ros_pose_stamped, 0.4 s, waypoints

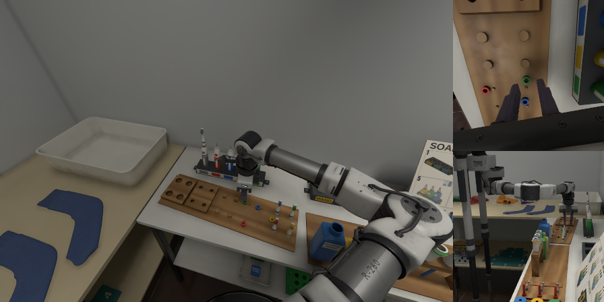R 685 34 863, 1 0 -100, 100 3 1, 28. Base. Camera 253 16 1427, 75 15 -65, 19 -98 0
pose: {position: {x: 0.6847, y: 0.0341, z: 0.8634}, orientation: {x: 0.698, y: 0.716, z: 0.000, w: 0.004}}
gripper: {position: 0.0283}
base: {forward: 0.0000, left: 0.0000, turn_left: 0.000}

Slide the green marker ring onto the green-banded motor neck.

pose: {position: {x: 0.6776, y: 0.0286, z: 0.8454}, orientation: {x: 0.697, y: 0.717, z: 0.000, w: 0.004}}
base: {forward: -0.0006, left: -0.0001, turn_left: 0.000}
